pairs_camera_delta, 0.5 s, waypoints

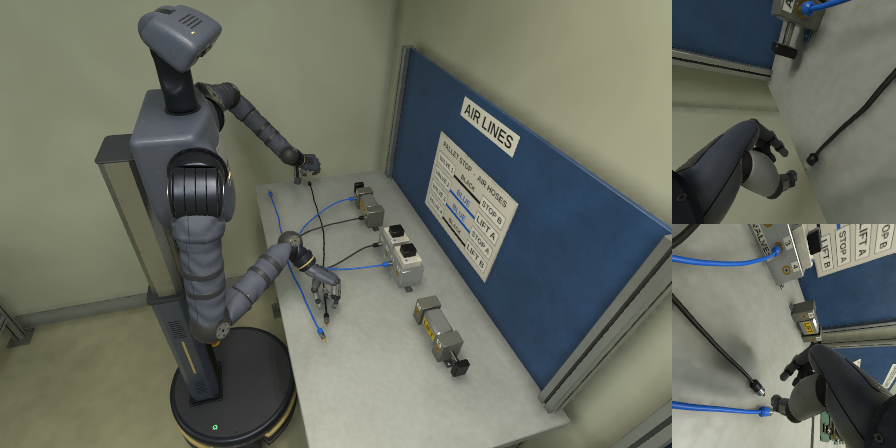R -26 244 1154, 2 99 13, 100 -3 8, 12, tips 15 27 124, 15 66 125, 7 43 74, -10 40 66, -22 40 59. L -118 -223 1702, -19 24 95, -96 15 -23, 12, tips 15 -28 124, 15 -66 125, 6 -43 75, -10 -40 66, -21 -39 60. Base. Camera 1854, 3 -76 -64

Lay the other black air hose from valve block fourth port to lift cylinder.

R: position x=-1 y=+34 z=+28 grip=+1 thumb thumb_x=+0 thumb_y=-1 thumb_z=+0 index index_x=+0 index_y=+0 index_z=+0 middle middle_x=+0 middle_y=+0 middle_z=+0 ring ring_x=+0 ring_y=+0 ring_z=-1 little little_x=+1 little_y=+0 little_z=-1 | L: position x=+1 y=+34 z=+28 rotation rx=-0.5 ry=+1.3 rz=+0.7 grip=+1 thumb thumb_x=+0 thumb_y=+0 thumb_z=+0 index index_x=-1 index_y=+1 index_z=+0 middle middle_x=+0 middle_y=+0 middle_z=+0 ring ring_x=+0 ring_y=+0 ring_z=-1 little little_x=+0 little_y=+0 little_z=+0 | base forward=-1 left=+0 turn_left=+0.0
